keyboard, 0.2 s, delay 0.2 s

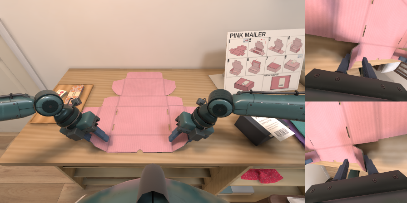R 93 464 272, -43 90 0, 90 43 -1, 46. L -189 463 272, 44 90 -1, 90 -44 0, 38. Base. Head 0 45. Camera 503, 0 70 71, 100 0 0

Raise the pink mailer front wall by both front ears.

R> d1 x8 L> a1 r1 x8
